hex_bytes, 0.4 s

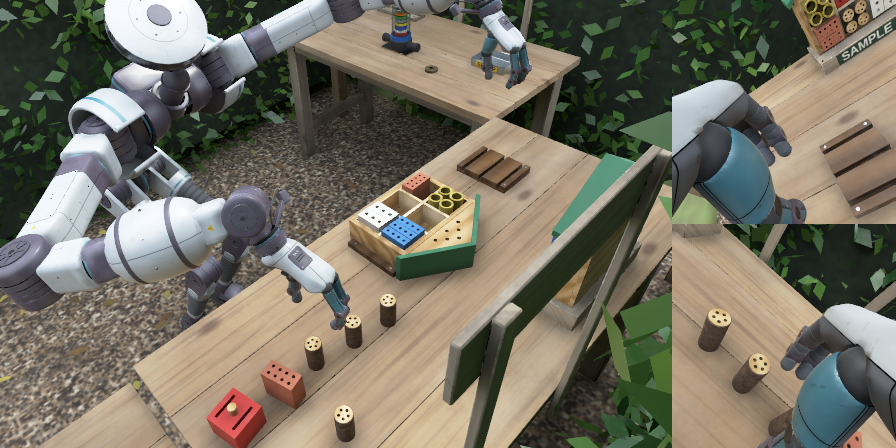R -96 815 643, 0 100 0, 83 0 -55, 84, tips 21 6 153, 30 110 155, 6 110 155. L 410 696 1321, 1 100 0, -68 1 73, 51, tips 21 -23 153, 30 -94 155, 6 -94 154. Camera 940, -5 68 73, 100 7 0

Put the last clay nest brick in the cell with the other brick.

3578478448087FE7994B8800800800800800800800800800800801800800800800931800800800800800800800800800
